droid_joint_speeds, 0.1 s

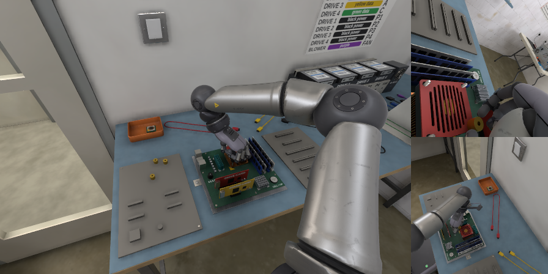R joints 141 47 31 96 122 109 0, 400 -301 58, 0 0 -100, -89 -45 0, 11, tips 14 23 90, 15 56 91, 6 36 62, -9 33 55. Torso joints 652. Base. Head -30 42. Camera 123 -43 476, 64 -37 -67, -50 -87 0

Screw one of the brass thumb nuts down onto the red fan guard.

[0.38, 0.30, 0.00, 0.88, -1.10, -0.26, -1.45, 0.86, 0.000, 0.000, 0.000, 0.000, 0.000, 0.000, 0.000, 0.000, 0.000, 0.000, 0.000, 0.000, 0.000, 0.000, 0.000, 0.00, 0.00, 0.00]
